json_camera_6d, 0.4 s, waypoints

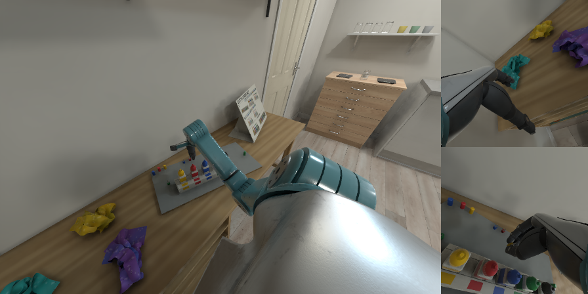R -132 43 702, 0 79 62, -30 -59 75, 5, tips 15 37 124, 23 56 125, 6 57 125. L -352 415 209, 5 81 59, 86 26 -43, 96, tips 15 12 123, 21 -106 124, 4 -106 125. Base. Head -60 38. Camera 1370, 0 -79 -61
{"right": {"position": [-0.132, 0.043, 0.702], "rotation": [-0.952, 0.186, -0.241, -0.305, -0.589, 0.749], "gripper": 0.005, "thumb": [0.015, 0.037, 0.124], "index": [0.023, 0.056, 0.125], "middle": [0.006, 0.057, 0.125]}, "left": {"position": [-0.352, 0.415, 0.209], "rotation": [0.499, -0.531, 0.684, 0.865, 0.258, -0.431], "gripper": 0.096, "thumb": [0.015, 0.012, 0.123], "index": [0.021, -0.106, 0.124], "middle": [0.004, -0.106, 0.125]}, "base": [0.000, 0.000, 0.000], "head": [-1.048, 0.662]}

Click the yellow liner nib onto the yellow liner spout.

{"right": {"position": [-0.169, 0.070, 0.634], "rotation": [-0.987, 0.101, -0.123, -0.159, -0.605, 0.780], "gripper": 0.000, "thumb": [0.014, 0.045, 0.121], "index": [0.022, 0.052, 0.123], "middle": [0.005, 0.053, 0.123]}, "left": {"position": [-0.352, 0.415, 0.209], "rotation": [0.500, -0.532, 0.684, 0.865, 0.258, -0.431], "gripper": 0.096, "thumb": [0.015, 0.012, 0.123], "index": [0.021, -0.106, 0.124], "middle": [0.004, -0.106, 0.125]}, "base": [0.000, 0.000, 0.000], "head": [-1.048, 0.662]}
